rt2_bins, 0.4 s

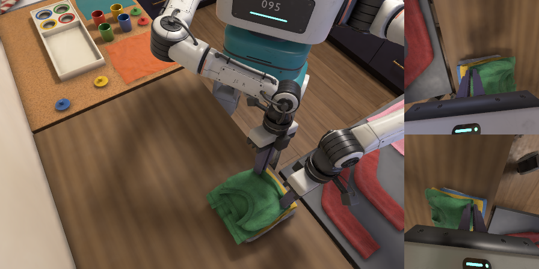R 437 115 79, 27 2 -96, -79 58 -21, 8. L 504 210 81, 17 -12 -98, 79 -57 21, 8. Base. Camera 798 88 808, -47 -21 -86, -39 92 -1

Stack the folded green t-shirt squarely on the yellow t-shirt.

0 129 127 129 128 128 128 240 130 127 128 128 128 128 241 128 128 128
